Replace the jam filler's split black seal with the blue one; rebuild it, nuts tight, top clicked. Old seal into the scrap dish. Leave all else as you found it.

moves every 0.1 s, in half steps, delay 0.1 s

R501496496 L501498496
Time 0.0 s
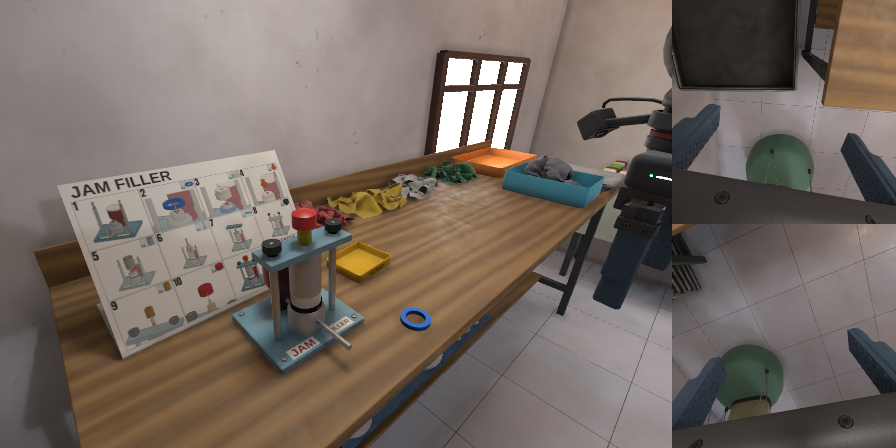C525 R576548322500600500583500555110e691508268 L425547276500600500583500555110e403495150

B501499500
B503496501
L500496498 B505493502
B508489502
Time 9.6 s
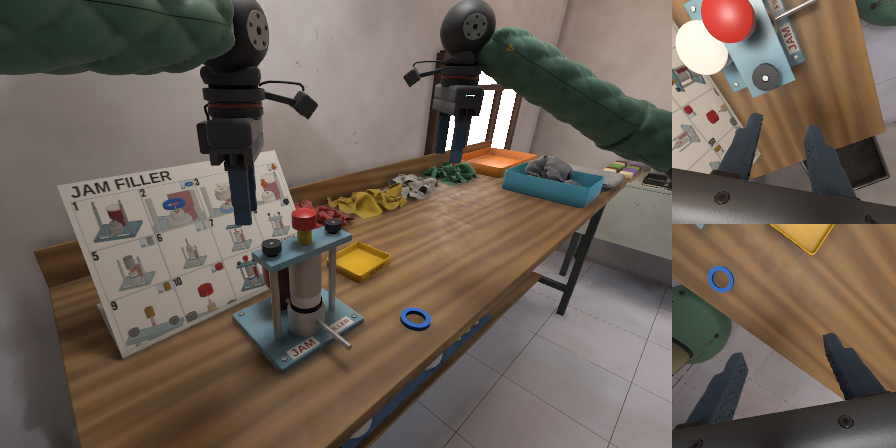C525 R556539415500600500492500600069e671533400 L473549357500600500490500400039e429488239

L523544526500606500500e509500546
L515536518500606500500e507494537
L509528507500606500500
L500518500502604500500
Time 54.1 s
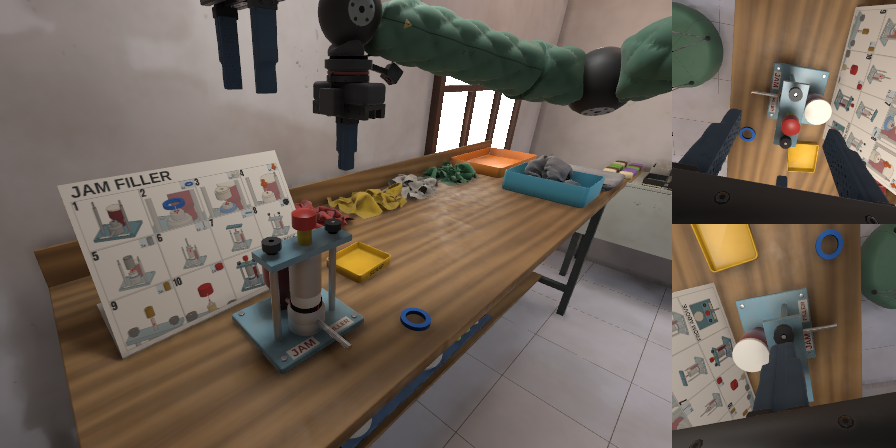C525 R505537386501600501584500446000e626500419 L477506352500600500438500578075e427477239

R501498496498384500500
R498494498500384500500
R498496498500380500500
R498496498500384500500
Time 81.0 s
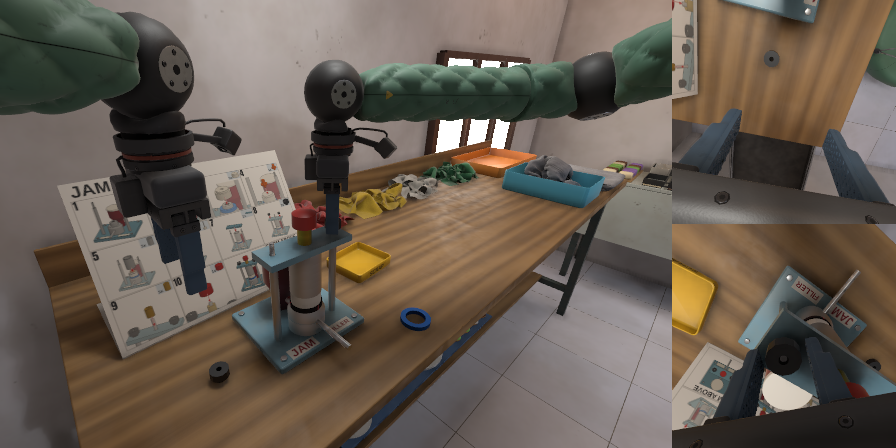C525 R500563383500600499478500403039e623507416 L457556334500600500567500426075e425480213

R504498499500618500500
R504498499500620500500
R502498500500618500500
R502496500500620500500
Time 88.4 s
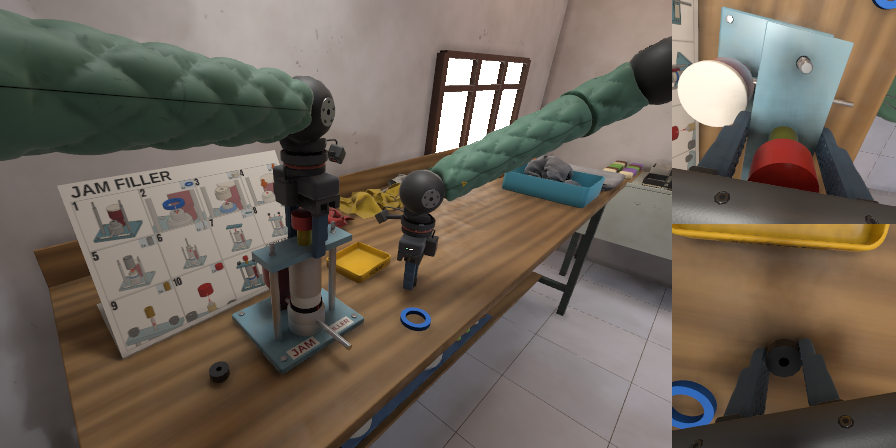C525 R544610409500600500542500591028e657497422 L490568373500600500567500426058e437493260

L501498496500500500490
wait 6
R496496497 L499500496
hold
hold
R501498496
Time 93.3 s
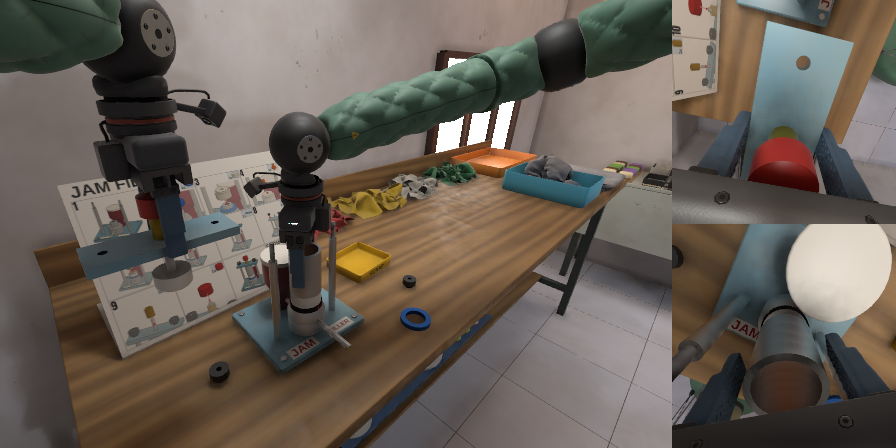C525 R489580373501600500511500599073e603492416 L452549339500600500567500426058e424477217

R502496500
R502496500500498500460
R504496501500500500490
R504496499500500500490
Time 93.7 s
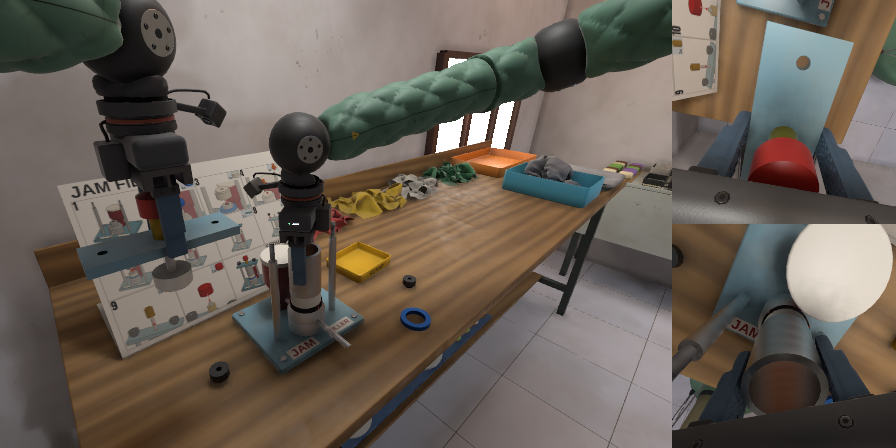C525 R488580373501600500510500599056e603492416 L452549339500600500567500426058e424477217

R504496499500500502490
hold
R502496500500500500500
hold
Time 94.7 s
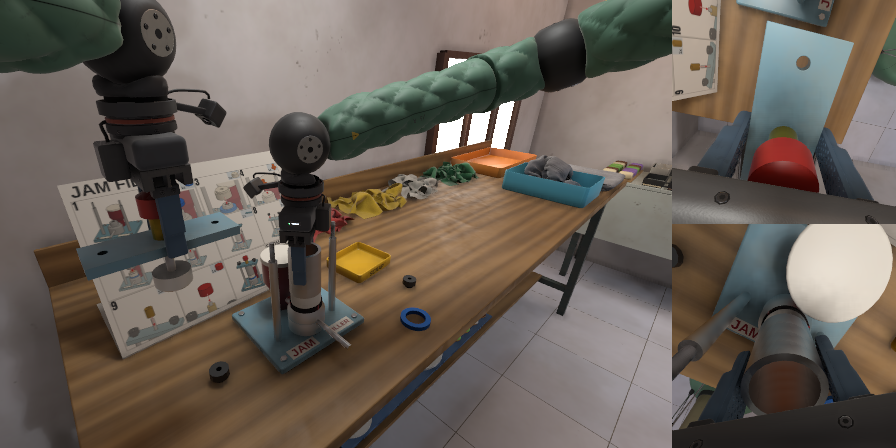C525 R489580373500600500510500599056e603492416 L452549339500600500567500426058e424477217

hold
hold
hold
R504478499
R504458499
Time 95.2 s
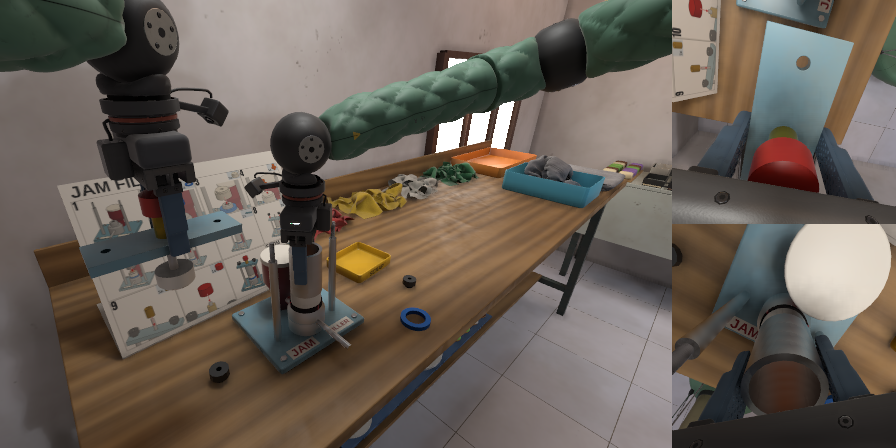C525 R489580373500600500510500599056e604491417 L452548340500600500567500426058e424477217

R505444497500502500500
R511444492
R530450476500504500500
R552466465500506500500
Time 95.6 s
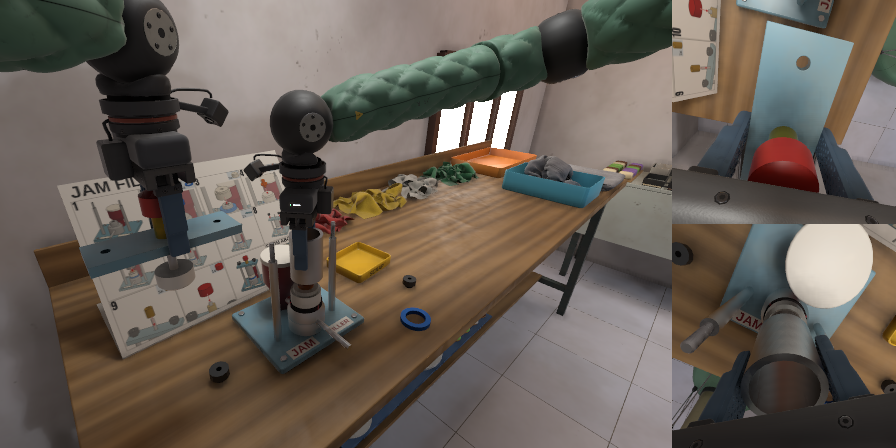C525 R490570372500600500511500599056e606486419 L452548340500600500567500425058e424477217

R574494464500508500500
R586518476500508500500
R589542501500508500500
R581556524500506500500
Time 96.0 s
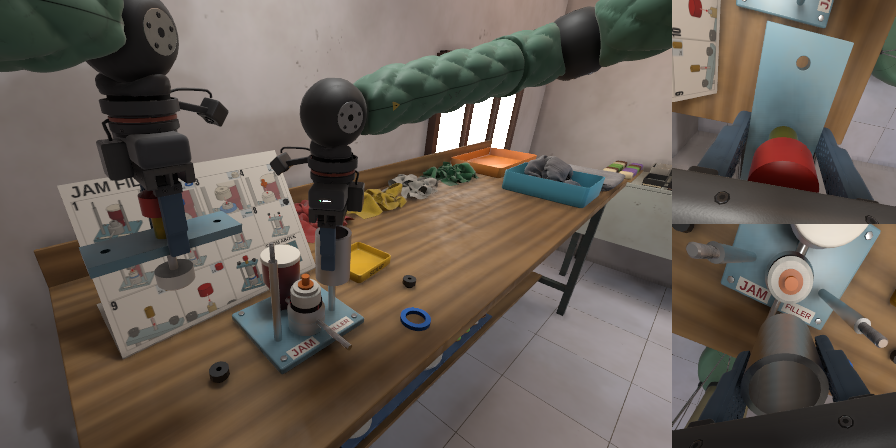C525 R505570366500600500517500599056e617488421 L452548340500600500567500426058e424477217

R572566545498506500500
R558568557498506500500
R545568567500508500500
R536568572502508500500
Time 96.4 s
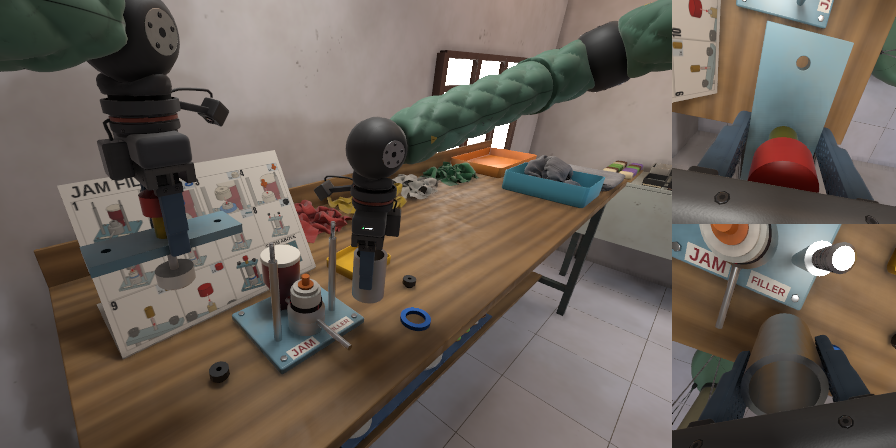C525 R518585376500600499521501598056e631493422 L452548340500600500567500426058e424477217

R526558569502506500500
R519550561500504500500 L502494498
R510538542500504500500
R504526525
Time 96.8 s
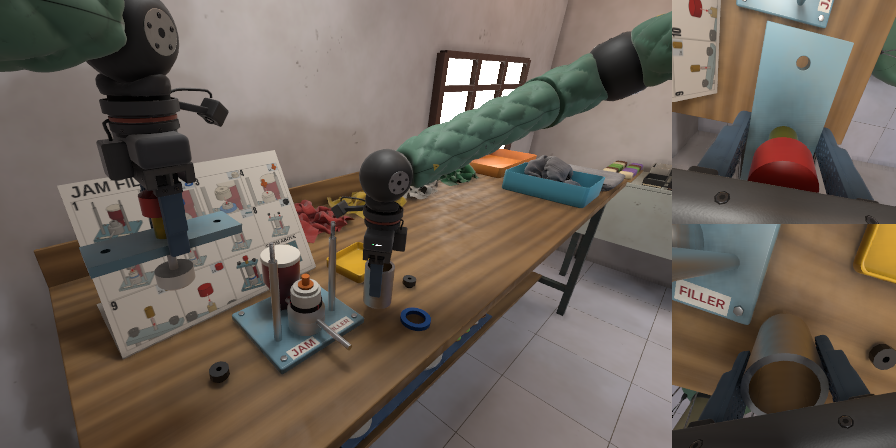C525 R523597389501600500525500597056e637496422 L452548340500600500567500426058e424477217

R503520508
R502518500
R503510496
R502500498
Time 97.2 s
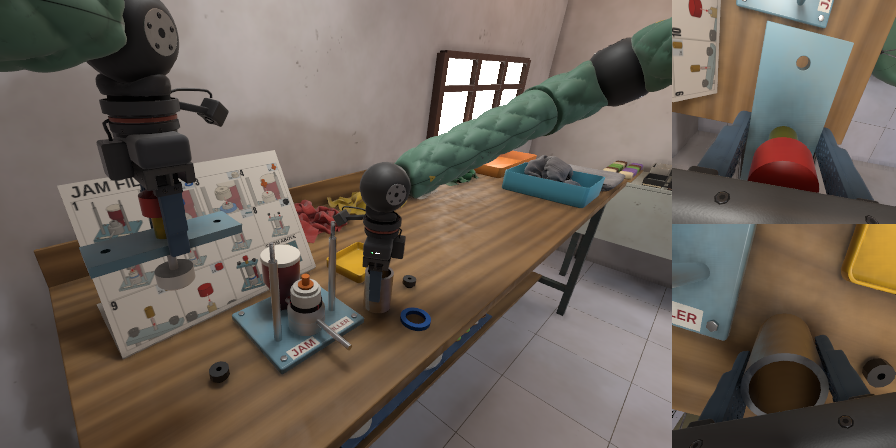C525 R523603391501600500526500597056e636498421 L452548340500600500567500425058e424477217

hold
hold
R502500500500500500517
hold
hold
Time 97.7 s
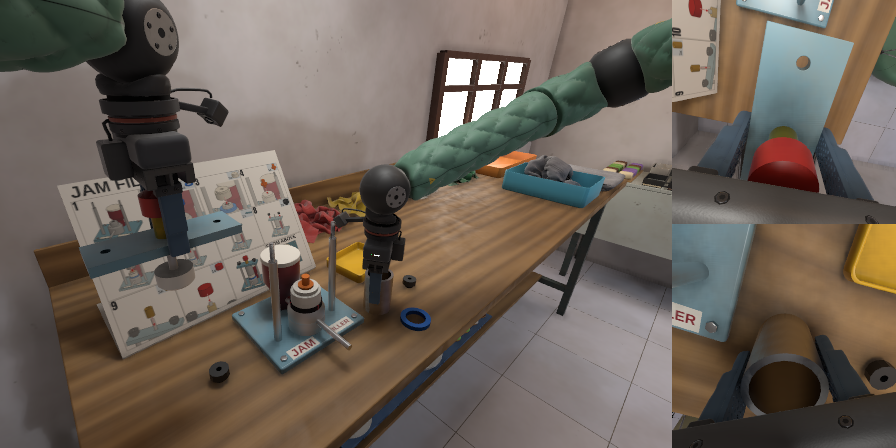C525 R523603391501600500526500597068e636498421 L452548340500600500567500426058e424477217

hold
R502486498
R502468498
R502452500
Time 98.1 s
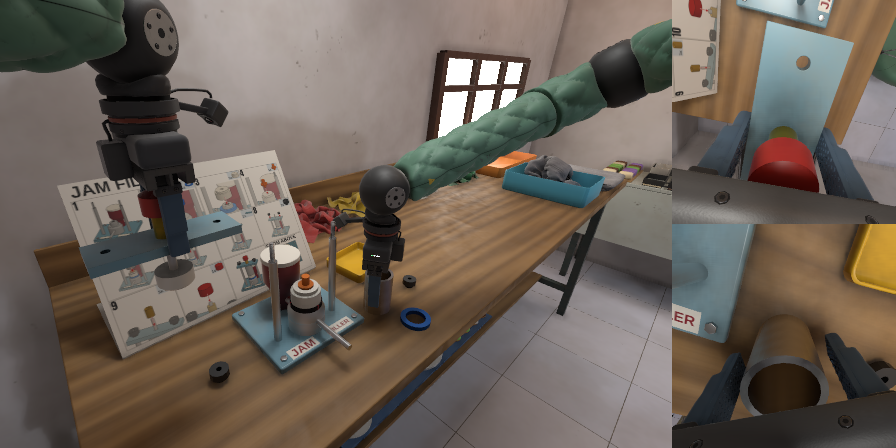C525 R523601391501600500526500597073e636497422 L452548340500600500567500426058e424477217

R504444499
R501434496
R493424495500498500500e488464510
R477416489500494500493
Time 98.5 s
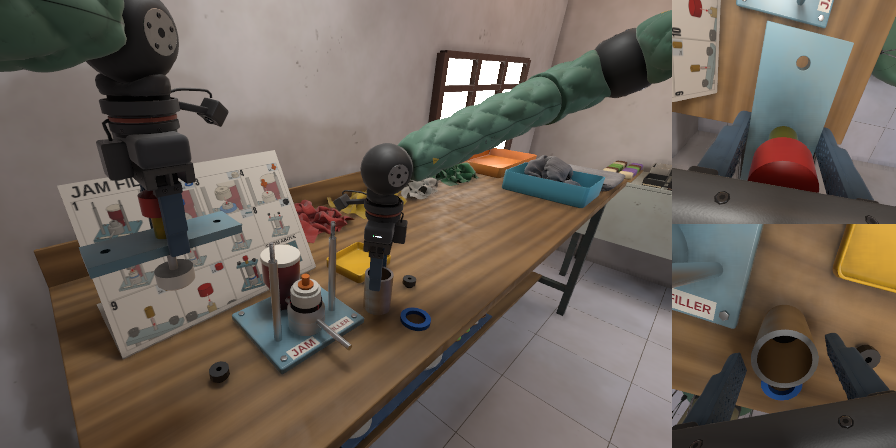C525 R523590391500600500526500597073e637491424 L452548340500600500567500426058e424477217

R458414482500492500500
R439420475500492500500
R423432475500494500500
R413450473500494500500
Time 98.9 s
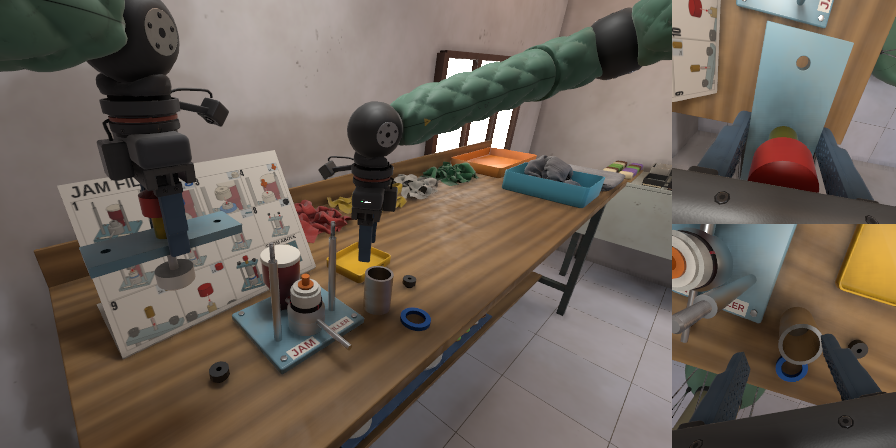C525 R513573387500600500521500598066e627484424 L452548340500600500567500426058e424477217

R407470470500492500500
R412496467500492500500
R429522463500492500500
R455548461500494502500
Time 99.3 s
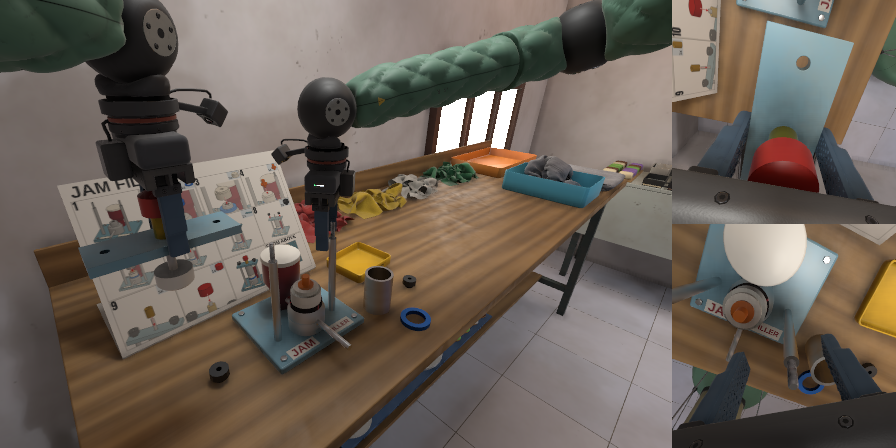C525 R494570381501600500516500599066e609485420 L452548340500600500567500425058e424477217

R478570460500492502500
R495578467
R503570480502496502500
R503554490
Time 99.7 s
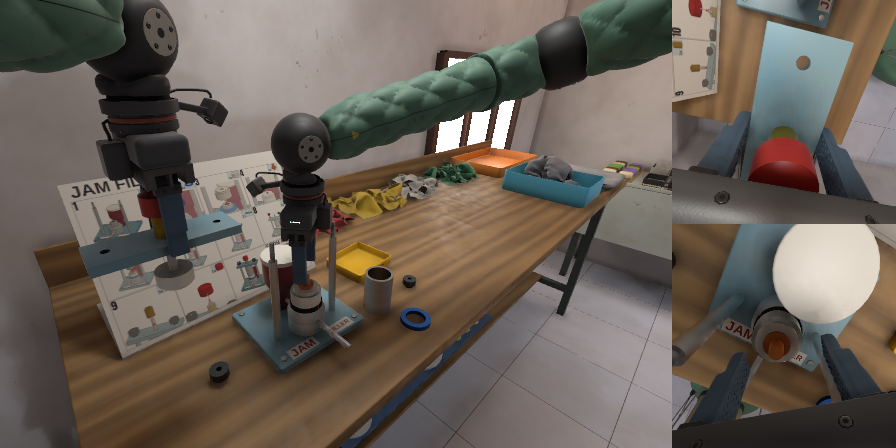C525 R489584374501600500512500599066e603494415 L452548340500600500567500425058e424477217

R505544497500498500500
R504528499
R504514501
R502498500
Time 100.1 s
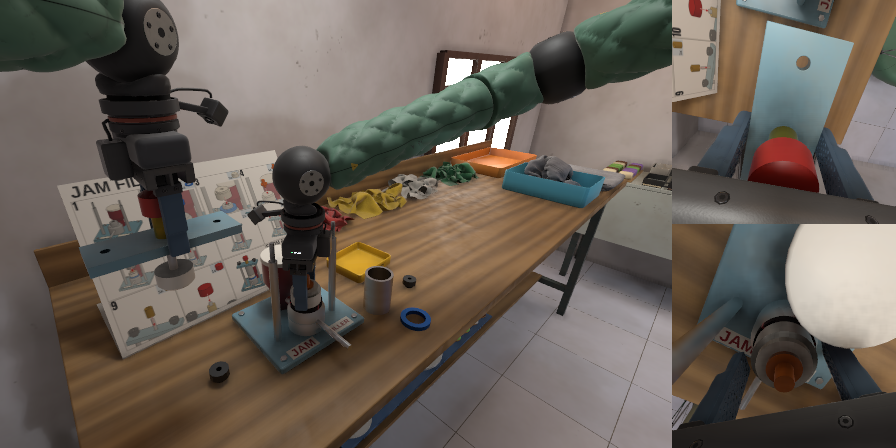C525 R489593373501600500511500599066e602497414 L452548340500600500567500426058e424477217

hold
R502496498500500502460
R502496500500500500460
R504496501500500500460
R502496500500500500460
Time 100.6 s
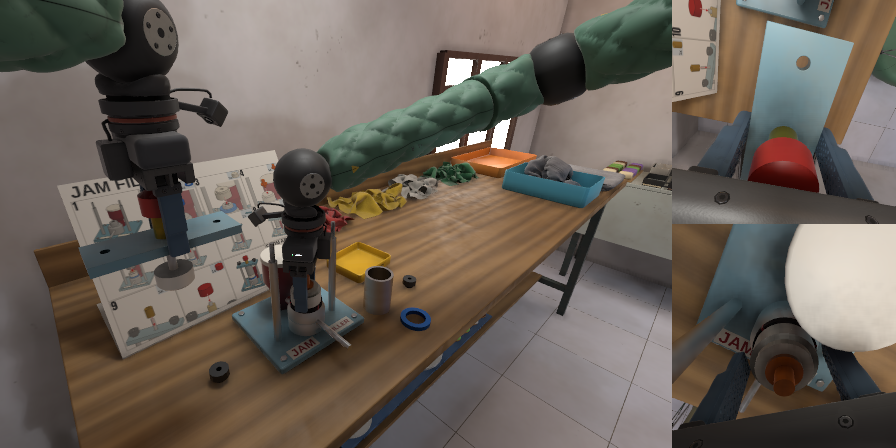C525 R489593373501600500511500599053e602497414 L452548340500600500567500426058e424477217

R502498498500500500490
R502496498500500500490
R504496499500500500490
hold
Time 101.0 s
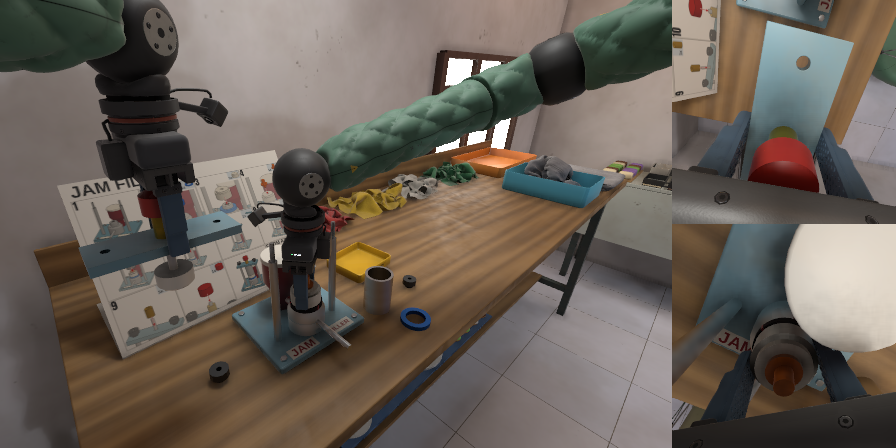C525 R489593373501600500511500599053e602497414 L452548340500600500567500426058e424477217

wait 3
R502476500
R503454496
R509428483
R519424466
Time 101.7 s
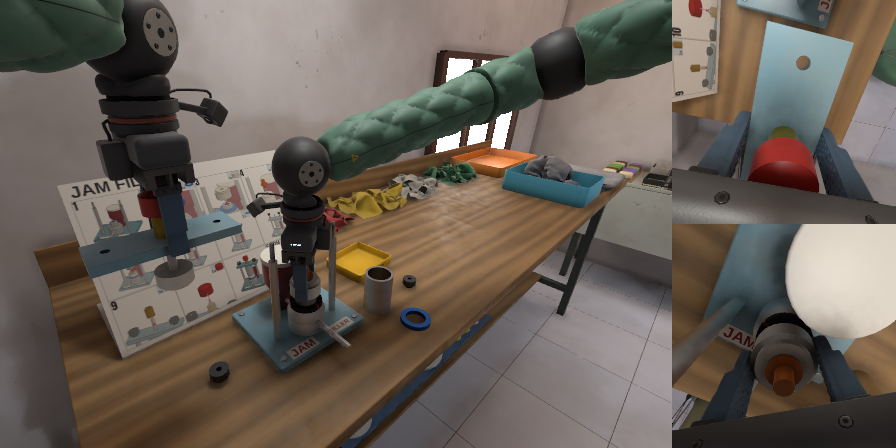C525 R489585372500600500511500599053e603493415 L452548340500600500567500426058e424477217

R535440457
R549474453500500500500
R567518459
R580548467
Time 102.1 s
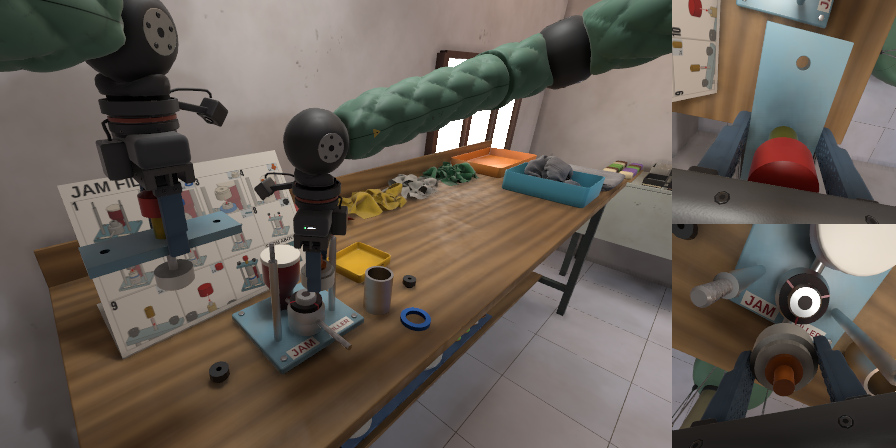C525 R498579363500600500511500599053e608491418 L452548339500600500567500426058e424477217

R585570482
R584578492
R577586499
R562582503
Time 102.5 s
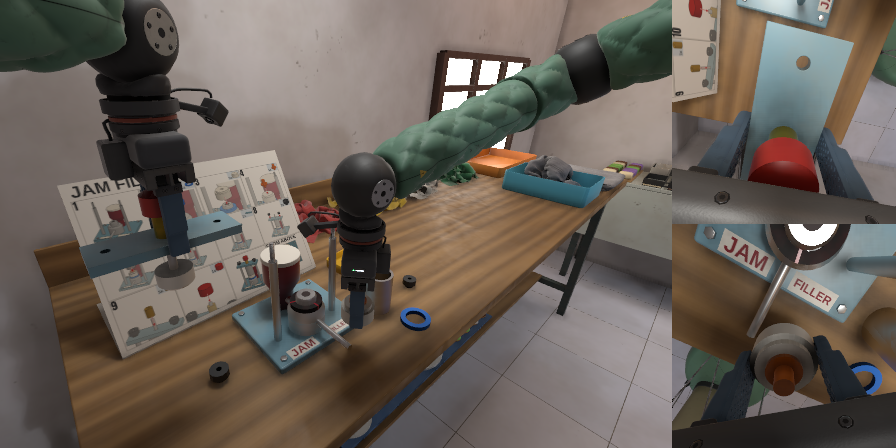C525 R515595360500600500511500599053e619499418 L452548340500600500567500426058e424477217

R542570502
R522554501
R508538501
R504530501
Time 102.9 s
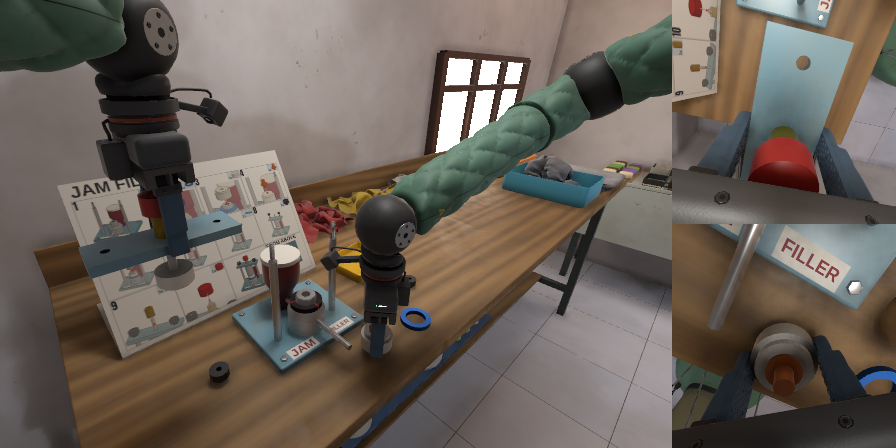C525 R520608361501600500510500599053e623505417 L452548340500600500567500426058e424477217

R502514500
hold
hold
hold
R502496500
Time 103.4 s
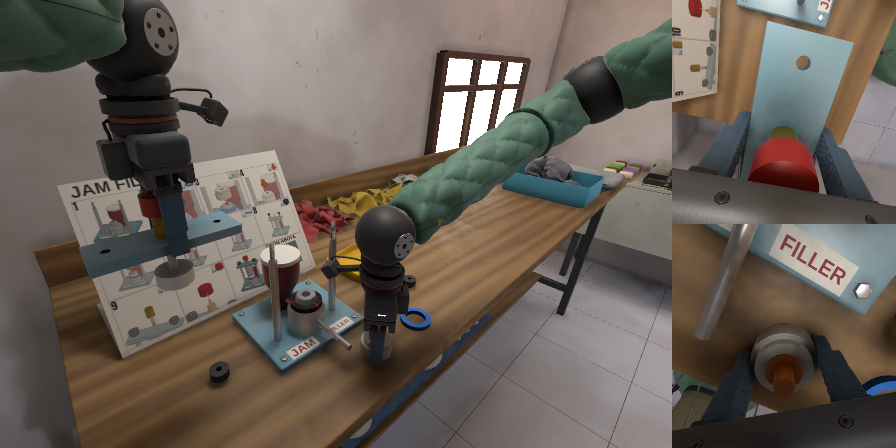C525 R520610361501600500511500599053e623506416 L452548340500600500567500426058e424477217

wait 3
R504498499500500500517
hold
hold
R502498500
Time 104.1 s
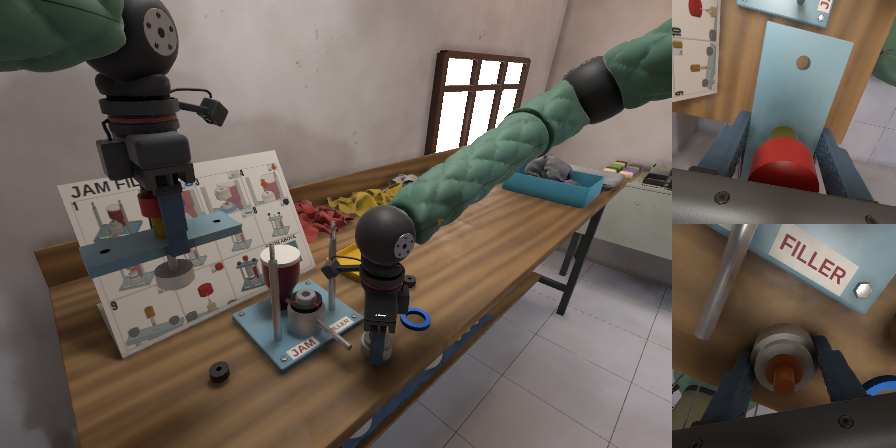C525 R520610361501600500511500599070e623506416 L452548340500600500567500426058e424477217

R502496500
R502482500
R502464500
R498440500
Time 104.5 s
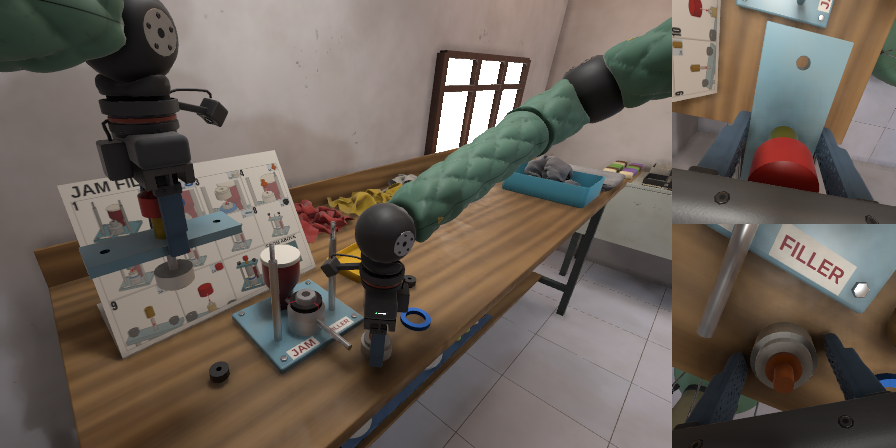C525 R520607361501600500511500599070e623504417 L452548340500600500567500426058e424477217

R492422499
R480406499
R466398499
R454402497
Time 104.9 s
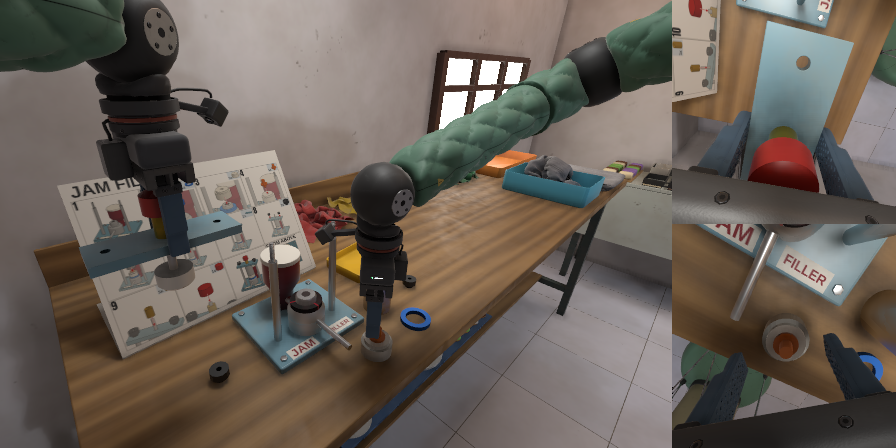C525 R516589361500600500511500599070e621496420 L452548340500600500567500426058e424477217

R441406501
R430422508
R423440513
R426470522
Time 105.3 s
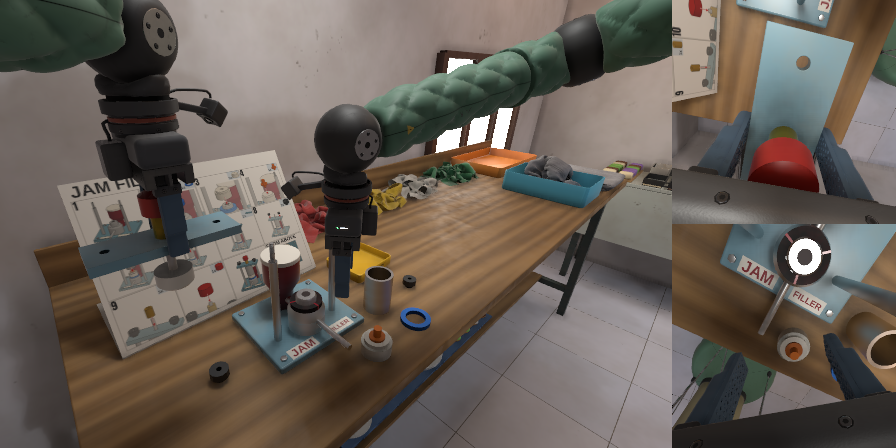C525 R501573363501600500511500599070e610488419 L452548340500600500567500426058e424477217

R433500529
R452538535
R466568539
R485582534
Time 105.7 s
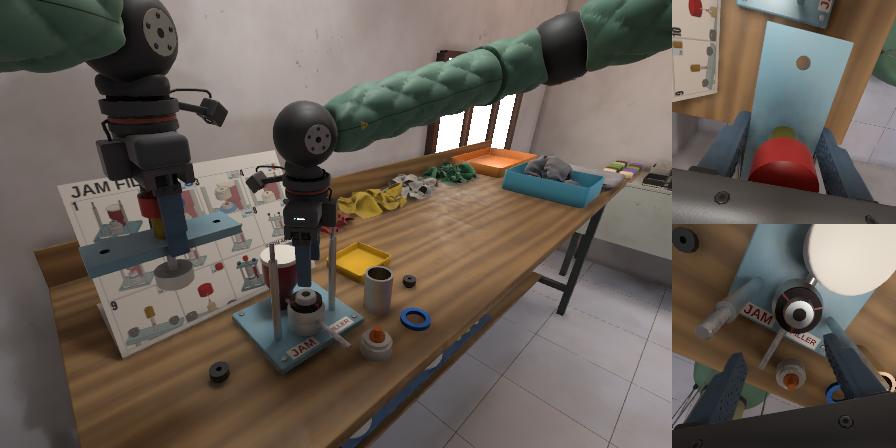C525 R490580370501600500511500599070e603491416 L452548340500600500567500425058e424477217

R496582526
R504568515502500502500
R503548505
R504526499
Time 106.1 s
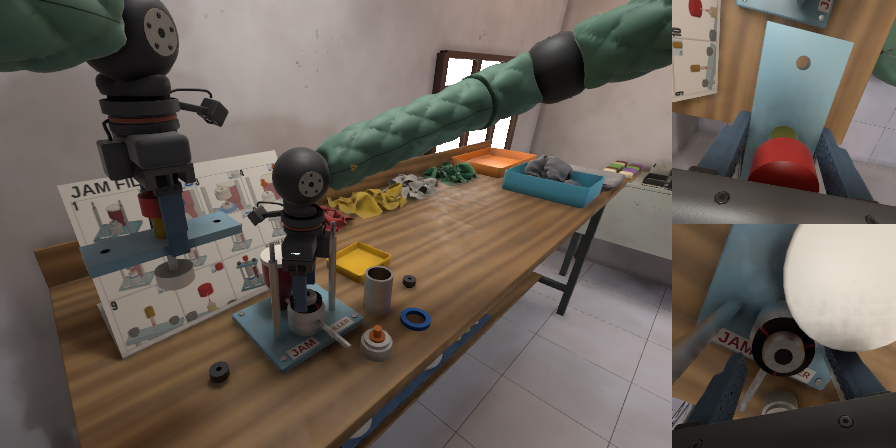C525 R489595373501600500511500599070e602498414 L452548340500600500567500426058e424477217

R502508498
hold
hold
R502496500500500500474
hold
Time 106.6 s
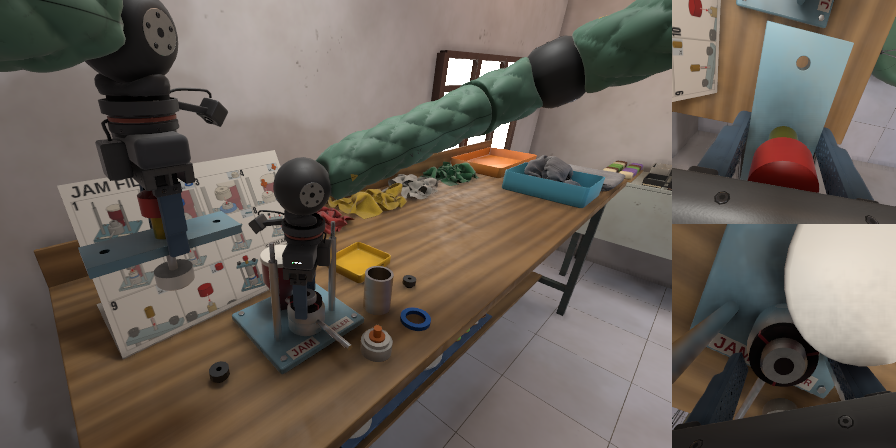C525 R489596373500600500511500599070e602498413 L452548340500600500567500426058e424477217

hold
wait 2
R504492499
R504488499
R504482499
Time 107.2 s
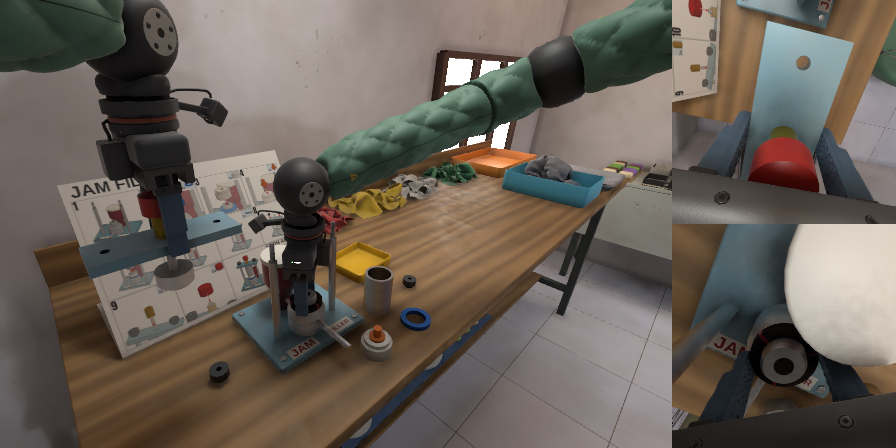C525 R489596373500600500511500599055e602498413 L452548340500600500567500426058e424477217

R504476499
R502472498
R502472498
R502476500
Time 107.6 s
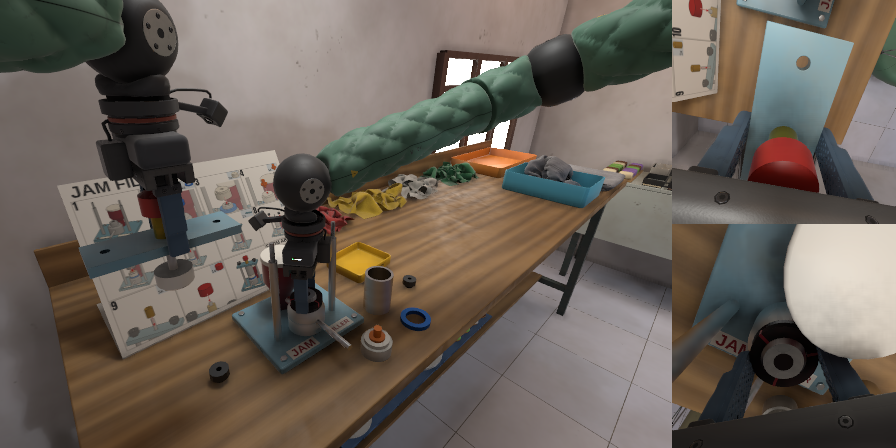C525 R489594373501600500511500599055e602497414 L452548340500600500567500426058e424477217

R502476500
R502480500
hold
hold
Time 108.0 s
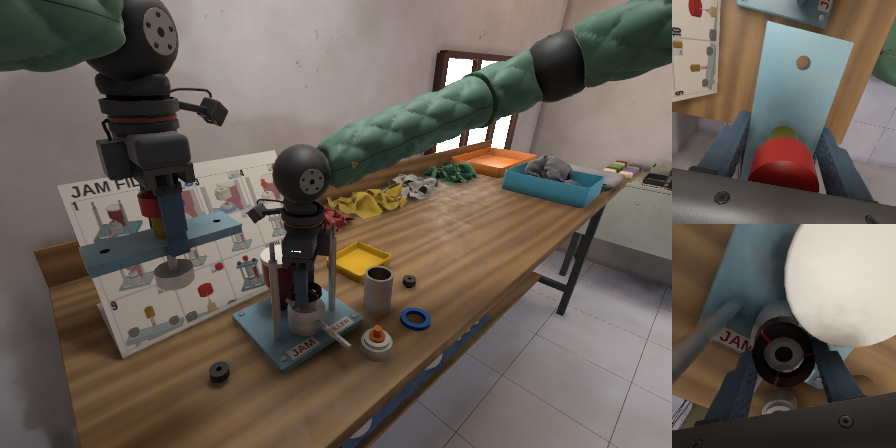C525 R489590373500600500510500599044e602495415 L452548340500600500567500426058e424477217

R504506501
R504502501
R502490500
R502490500
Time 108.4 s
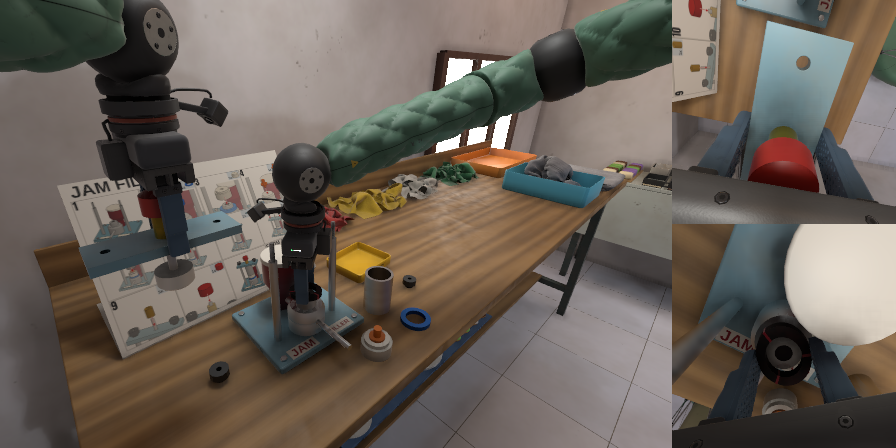C525 R489590373500600500511500599045e602495414 L452548340500600500567500426058e424477217

hold
hold
hold
R504492499
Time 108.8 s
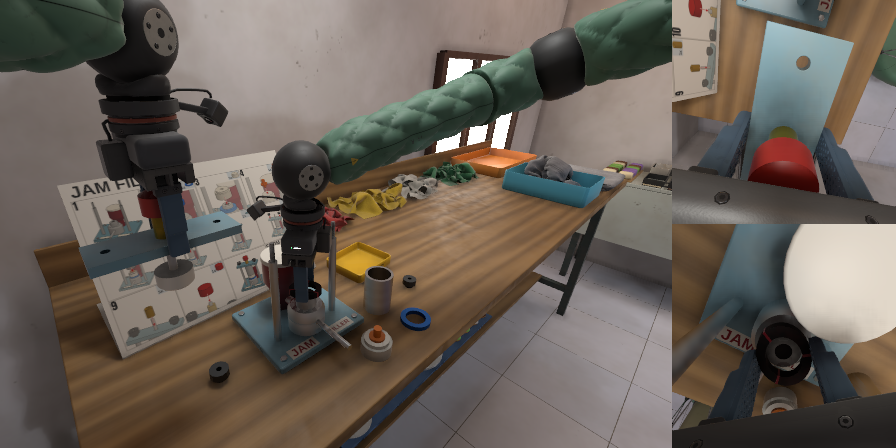C525 R489590373500600500511500599045e602495415 L452548340500600500567500426058e424477217

R502488498
R502484498
R502486498
R504492501
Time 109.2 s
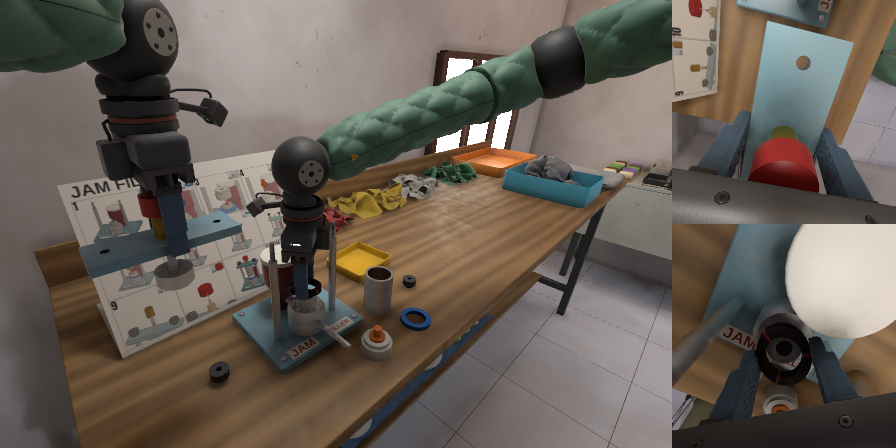C525 R489588373500600500511500599045e602494415 L452548340500600500567500426058e424477217

hold
hold
hold
R504476501500502500500
R504450503500506500500
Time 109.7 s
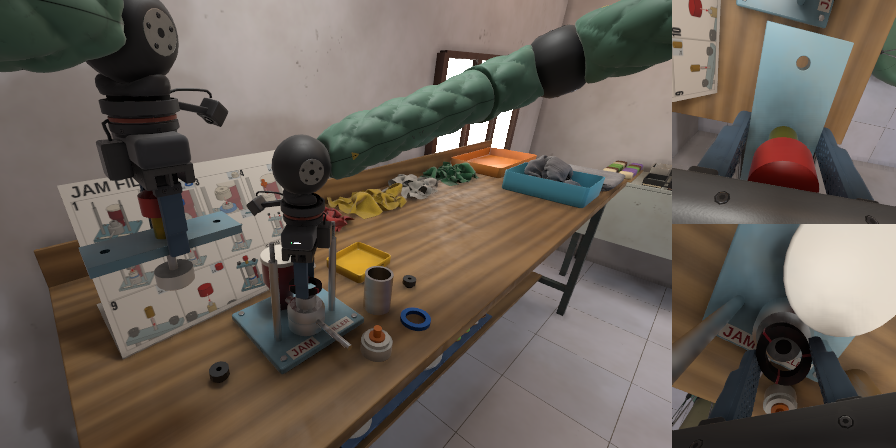C525 R489587373501600500511500599045e603494415 L452548340500600500567500426058e424477217

R503416507500510502500
R506396511500512500500
R508386517500512500500
R506384529500514500500
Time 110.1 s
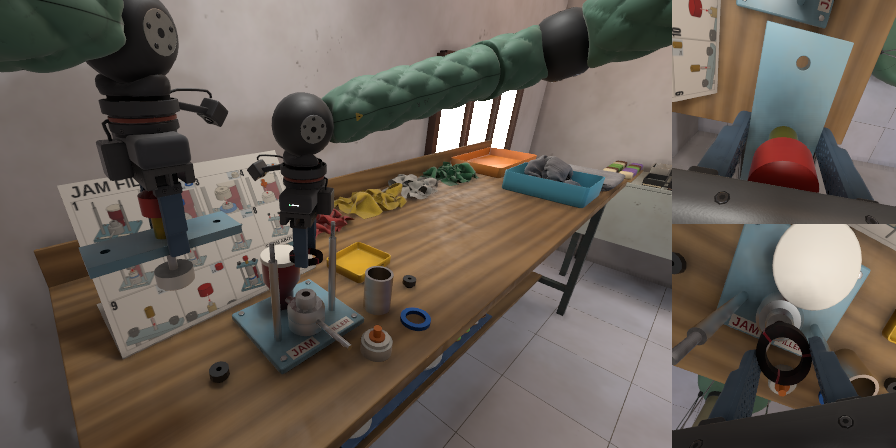C525 R489567376500600500519500598045e606484419 L452548340500600500567500426058e424477217

R507398546500514500500
R510418558500514500500
R516458573500514500500
R518494582500514500500
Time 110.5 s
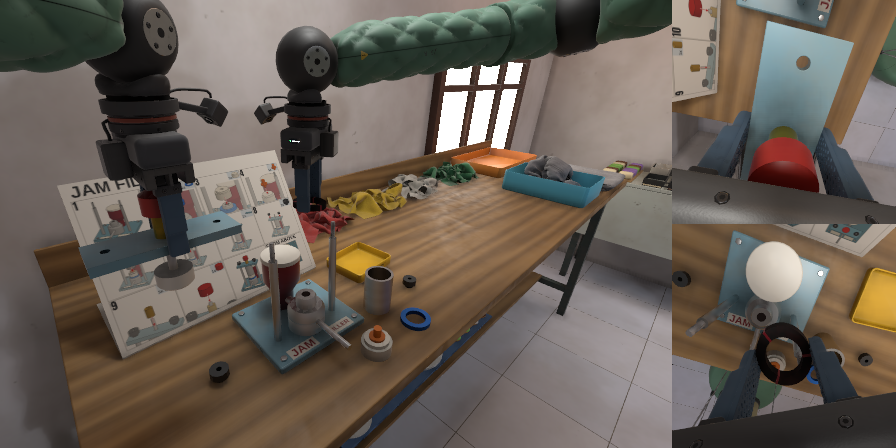C525 R491551387500600500529500596045e612476423 L452548340500600500567500426058e424477217

R524534586500514500500
R528558587500514500500
R533578582500514500500
R536582574500514500500
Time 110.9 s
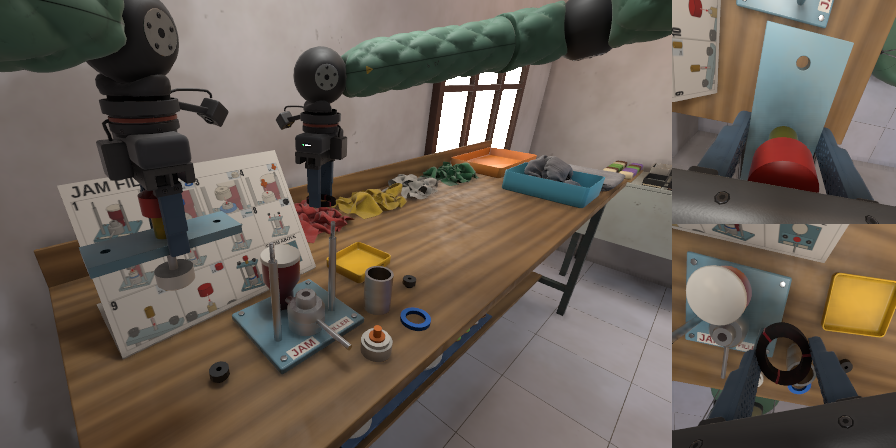C525 R496562405500600500538500592045e619480424 L452548340500600500567500426058e424477217

R537584566502514500500
R543586567502514502500
R545584563502514502500
R552584558500514500500
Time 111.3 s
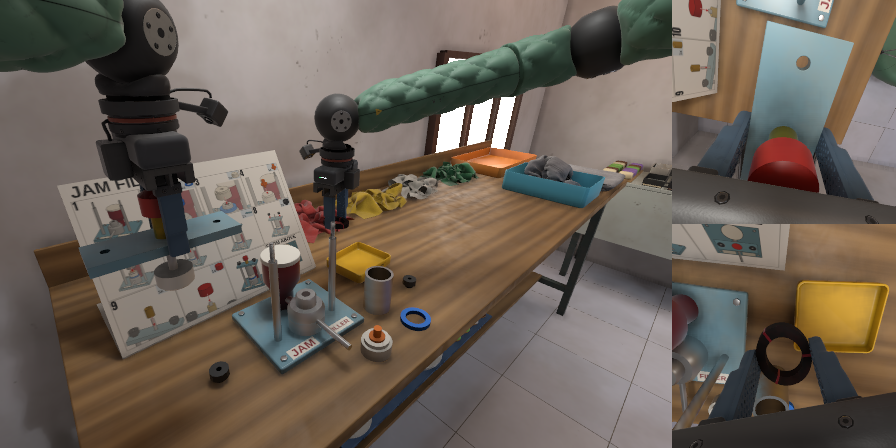C525 R504580419500600500548500588045e626487423 L452548340500600500567500426058e424477217

R557582555500514500500
R558578549500512500500
R546566533502510500500
R532550519502510502500
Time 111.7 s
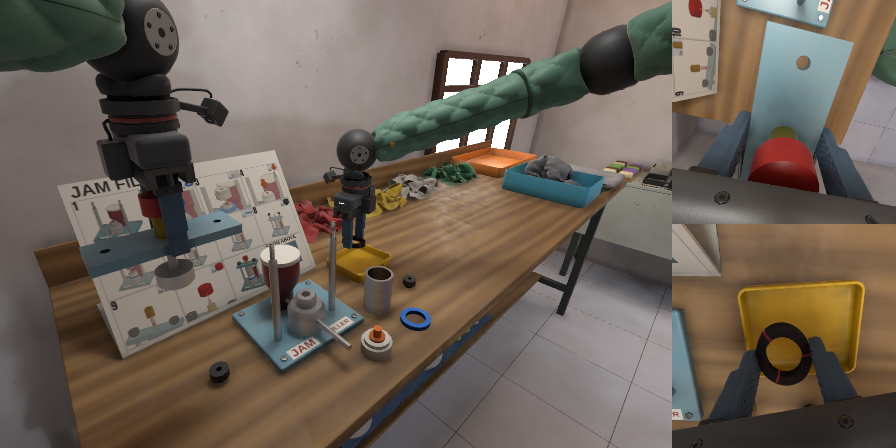C525 R515597429500600500555500583045e633494422 L452548340500600500567500426058e424477217

R515526506
hold
hold
hold
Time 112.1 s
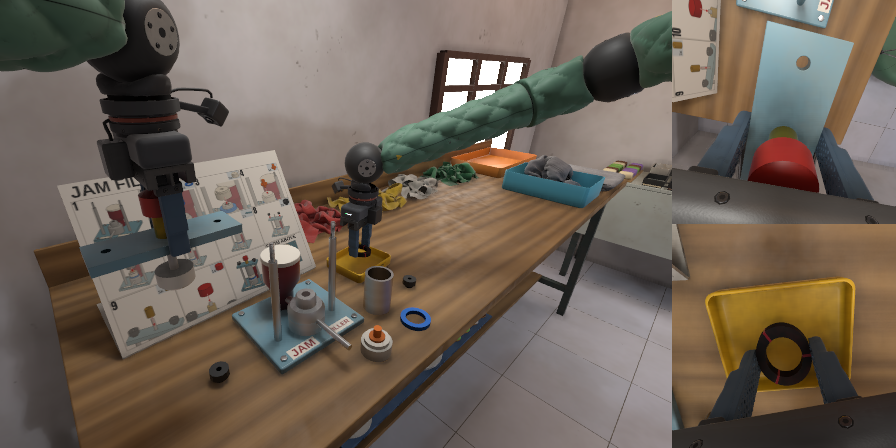C525 R517601430499600500557500582045e634496422 L452548340500600500567500426058e424477217

hold
hold
R500496498
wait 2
R502498498
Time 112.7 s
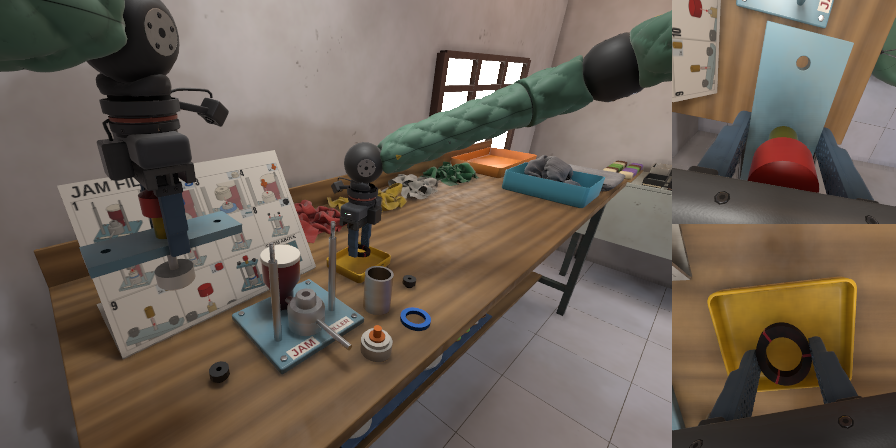C525 R516601430499600500557500582045e634496422 L452548340500600500567500426058e424477217

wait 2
R502508498
R502520498
R502528498
R502528500
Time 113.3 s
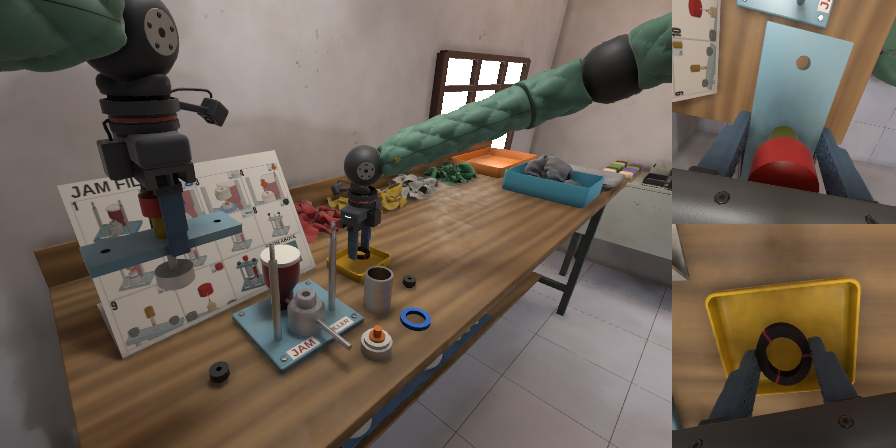C525 R516604429499600500557500582045e633498421 L452548340500600500567500426058e424477217

R502526500500500500500
R502522498
R502512498
hold
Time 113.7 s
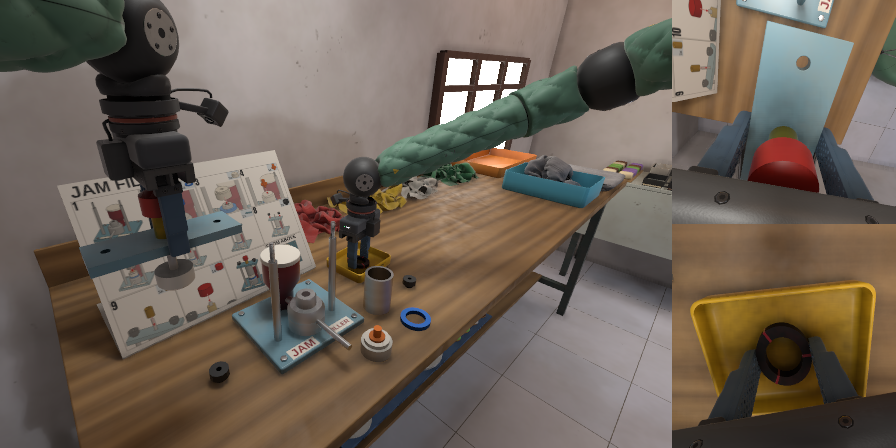C525 R516610429500600500557500582045e632500420 L452548340500600500567500426058e424477217

hold
R502498498500500500516
hold
hold
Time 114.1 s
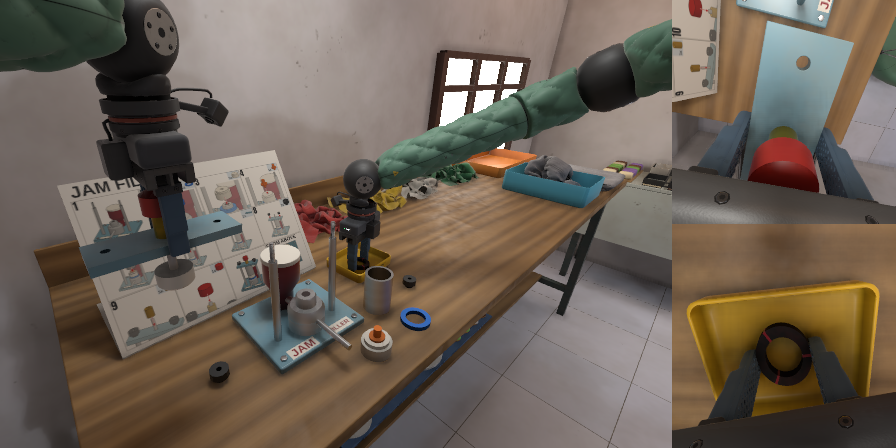C525 R516610429500600500557500582059e632500420 L452548340500600500567500426058e424477217

hold
R502492500
R502476500
R504458499
